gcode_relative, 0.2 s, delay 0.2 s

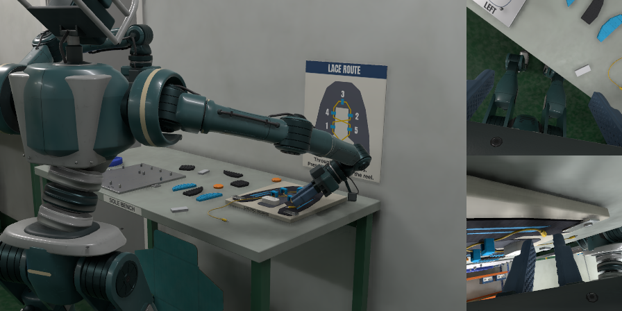R 391 -459 42, -30 75 -60, -93 -37 -1, 22. L 353 5 288, 0 0 -100, 0 -100 0, 110. Base. Camera -1119 -823 544, 91 34 -23, 35 -94 0

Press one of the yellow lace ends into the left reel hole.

T1 G91 G1 X-2.0 Y2.6 Z-5.3 A0.0 B0.0 C0.5 S13.0
